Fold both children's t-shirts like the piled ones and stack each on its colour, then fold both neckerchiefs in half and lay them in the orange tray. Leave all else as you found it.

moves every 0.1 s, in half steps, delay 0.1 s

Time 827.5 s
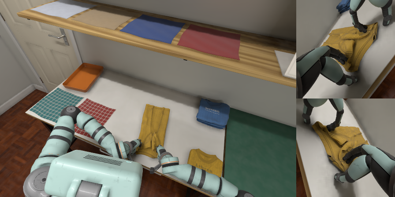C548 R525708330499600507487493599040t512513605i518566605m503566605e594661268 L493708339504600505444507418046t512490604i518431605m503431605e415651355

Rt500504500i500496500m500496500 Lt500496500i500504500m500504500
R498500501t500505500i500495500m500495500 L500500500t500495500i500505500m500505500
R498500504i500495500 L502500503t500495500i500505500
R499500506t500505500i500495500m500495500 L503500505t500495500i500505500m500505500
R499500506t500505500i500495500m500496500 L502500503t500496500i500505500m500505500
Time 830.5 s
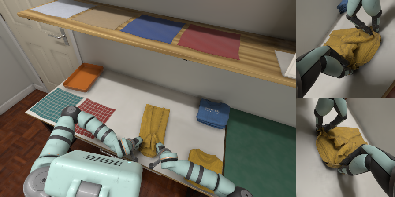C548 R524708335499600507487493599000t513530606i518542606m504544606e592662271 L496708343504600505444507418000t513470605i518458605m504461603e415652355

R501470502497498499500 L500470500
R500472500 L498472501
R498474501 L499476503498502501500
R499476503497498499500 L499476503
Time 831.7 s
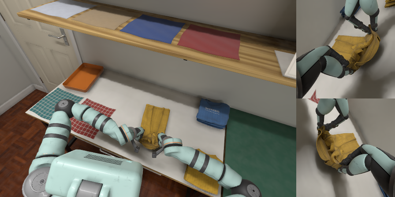C548 R526691340500600502483498599000t513530606i518542605m504544606e591649274 L497691348501600501441502419000t513470605i518458605m504461603e413639354

R503470519497498499500 L503470519498500501500
R503476519 L502478518498502501500
R503478519499500498500 L504480517498502501500
R505480518497500499500 L504480517
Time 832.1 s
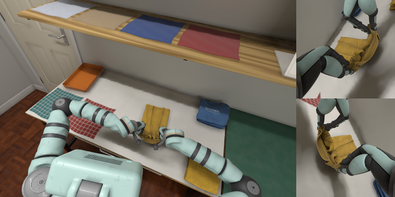C548 R527685345500600500482500598000t513530606i518542605m504544606e590645277 L498685353499600499440499420000t513470605i518458605m504461603e412636354

R505480518 L502480518498500501500
R505480518500498500500 L502480518
R503482519499498498500 L503482519498502501500
R503486522497498499500 L504484521
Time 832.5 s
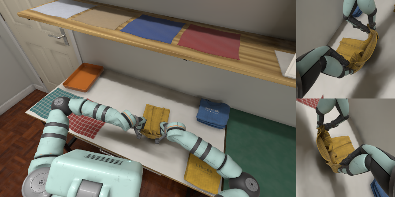C548 R528681350500600498481502598000t513530606i518542605m504544606e588643279 L499681357499600498440498420000t513469605i518458605m504461603e412634354

R504486524497498499500 L504486521498500501500
R505486523 L504486521498500501500
R505484523499500498500 L504484521
R504484521 L503484519500502500500
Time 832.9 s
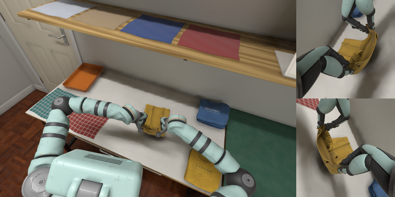C548 R529679355501600496480504598000t513530606i518542605m504544606e586642282 L500678362498600496440495420000t513469605i518458605m504461603e412634353

R502490511500498500500 L502490511
L501496502500500500500
R501498497500500500500
hold
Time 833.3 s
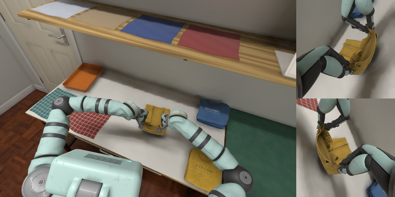C548 R530677359501600495479505598000t513530606i518542605m504544606e584641283 L501677365497600496439495421000t513469605i518458605m504461603e412634354

hold
hold
B502500500
B510502500
B523505500
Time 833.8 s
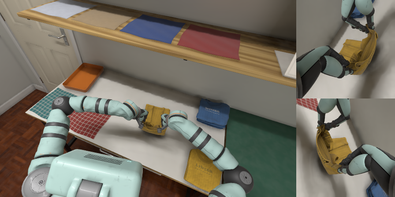C548 R530677358501600495479505598000t513530606i518542605m504544606e585641284 L501677365497600496439495421000t513469605i518458605m504461603e413634354

L499502506498500501500 B535507500
B542507500
B541507500
R497494495500500500500 L499494496 B533506500
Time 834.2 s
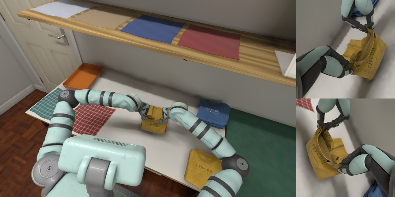C548 R533678376501600495479505598000t513530606i518542606m504544606e588642302 L504678383497600495439494421000t513469605i518458605m504461603e417634372

B520504500
hold
hold
R500494493
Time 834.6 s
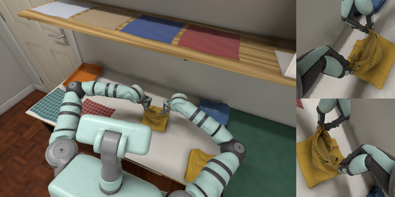C548 R535677383501600495480505598000t513530606i518542606m504544606e590641307 L506677390497600495439494421000t513469605i518458605m504461603e417633377

hold
hold
hold
hold
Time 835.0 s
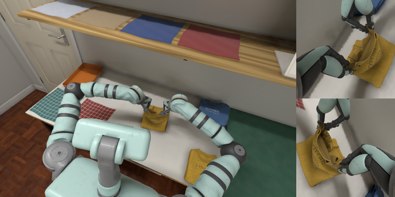C548 R535677382501600495479505598000t513530606i518542606m504544606e589641307 L506677389497600496439495421000t513469605i518458605m504461603e418634377

hold
hold
hold
hold
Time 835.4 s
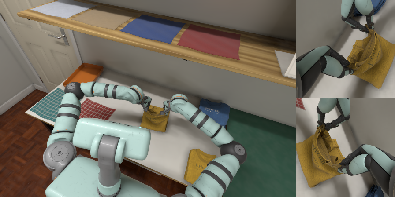C548 R535677382501600495479505598000t513530606i518542606m504544606e589641307 L506677389497600496439495421000t513469605i518458605m504461603e418634377

R502502511497498499500 L501502509497502502500
R505504523493496497500 L502504518495504503500
R506506527492494498500 L504506521494504506500
R506506527492494498500 L504506521494504506500
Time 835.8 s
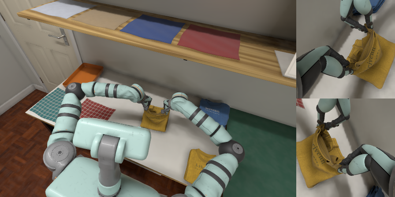C548 R535678385502600492478508597000t513531606i518542606m504544606e588642309 L506678391495600494438492422000t513469605i518458605m504461603e418635377

R506506527492496498500 L504506521495504503500
R505506526493496497500 L504506521495502503500
R504508521496496498500 L503510519496502505500
R505512518497498499500 L502512518
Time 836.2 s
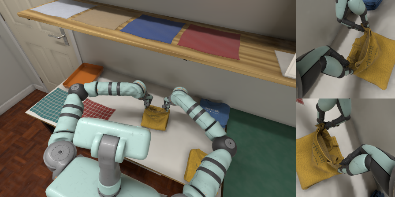C548 R537680392504599485474515595000t513531606i518542606m504544606e582643315 L507680397491599489436485424000t513469605i518458605m504461603e422637378

R505514518 L504512517
R505512518499500498500 L504512517498500501500
R505512518499498498500 L502514518498502501500
R505512518499498498500 L502514518498502501500
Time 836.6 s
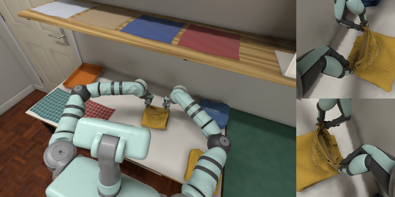C548 R538683396504599484474517595000t513531606i518542606m504544606e579645317 L508683401489599487436483425000t513469605i518458605m504461603e423639378

R503514515 L503514515
R503516512499498498500 L503516512
R502516511 L502516511499500503500
R503516512498500501500 L500516512
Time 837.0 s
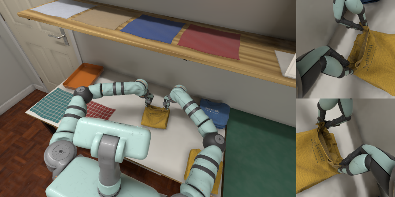C548 R539687400505598482472518594000t513531606i518542606m504544606e576647320 L509687405489598486436482426000t513469605i518458605m504461603e425642378

R503518512497498499500 L500516512498502501500
R503518512 L502516511
R501518509 L501518509
R503518505499500498500 L500520507498500501500
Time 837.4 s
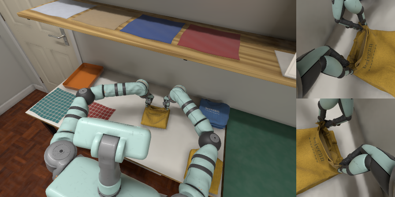C548 R540692403506598481471520594000t513531606i518542606m504544606e572650322 L509692408487598485435480427000t513469605i518458605m504461603e427645378

R503518505497498499500 L502520506499502503500
R502520506 L502518506499502503500
R502520506499498498500 L501518504
R501518504 L501518504498500501500
